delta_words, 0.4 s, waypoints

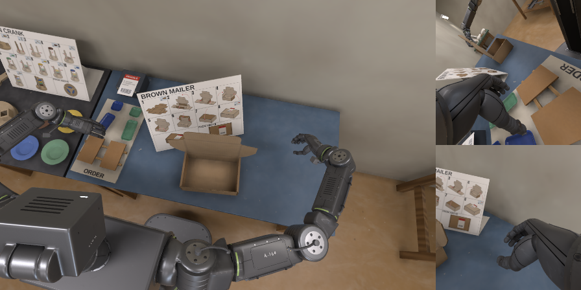R 311 906 343, -50 86 6, -1 -7 100, 28, tips 13 19 104, 18 60 105, 4 60 105, -10 60 103, -23 62 92. L -519 968 421, 3 99 13, -97 0 23, 73, tips 13 3 105, 18 -82 105, 3 -82 106, -10 -82 102, -23 -82 89. Base. Camera 1098, 1 93 36, 100 -1 0

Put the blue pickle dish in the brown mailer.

R near 1 tipaway 0 open 1t500501500i500500500m500500500r500500500l500500500 L up 1 near 1 tipaway 0t500500500i500500500m500500500r500500500l500500500 B507566497
